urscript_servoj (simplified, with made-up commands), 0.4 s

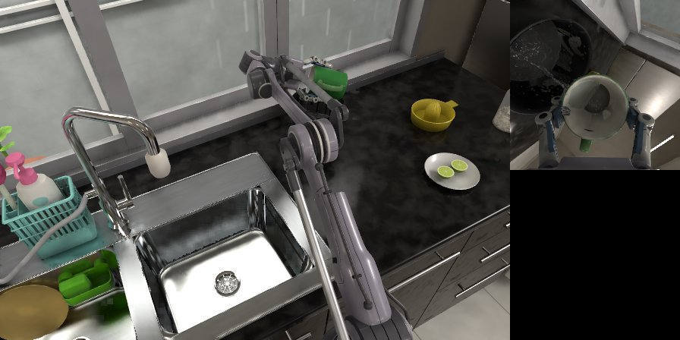R joints 9 59 101 -61 86 -27, 623 -313 1032, -8 -87 -48, 38 -47 79, 77. Camera -123 222 1616, 65 -27 -71, -44 -90 -6
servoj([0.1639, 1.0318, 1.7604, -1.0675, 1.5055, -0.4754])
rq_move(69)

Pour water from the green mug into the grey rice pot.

servoj([0.1868, 0.9856, 1.7274, -0.9785, 1.4699, -0.4617])
rq_move(92)
